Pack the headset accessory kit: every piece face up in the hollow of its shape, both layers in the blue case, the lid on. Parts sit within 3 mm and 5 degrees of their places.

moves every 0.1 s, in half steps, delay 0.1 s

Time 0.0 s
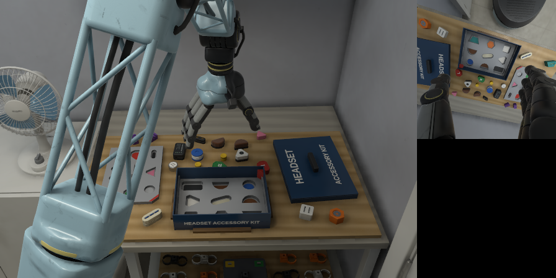C539 R502666462500600500402500480152t500408676i530590678m500590678r470590678e483530369

hold
Ri500503499r500503499
Ri500513494r500513494
Ri500520490r500520490
Ri500528483r500528483
Ri500521485r500521485
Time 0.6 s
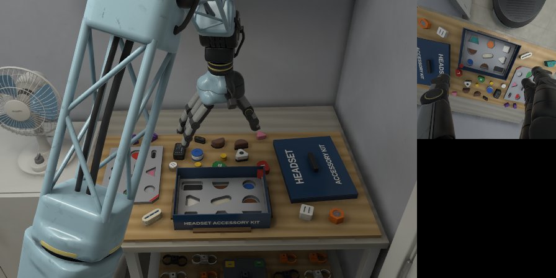C539 R502666462500600500402500480152t500408676i530606671m500590678r470606671e482530369

Ri500511491r500511491
Ri500505496r500505496
Ri500503497r500503497
hold
Ri500505496r500505496 B505500500
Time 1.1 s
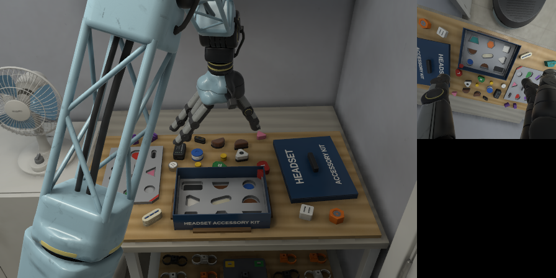C539 R502666462500600500402500480152t500407676i530619662m500590678r470619662e482530369

Ri500507494r500507494 B518500500
B531500500
B536500501
Ri500503497r500503497 B528500501
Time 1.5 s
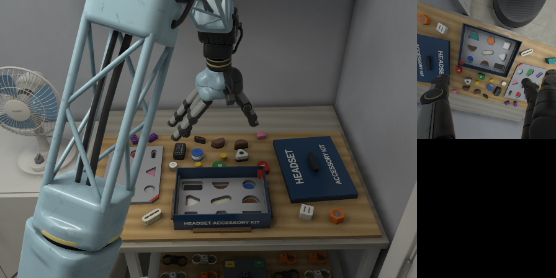C539 R501666468500600500402500480152t500407676i530622659m500590678r470622659e481530375

Ri500502498r500502498 B514500500
hold
Ri500503497r500503497
hold
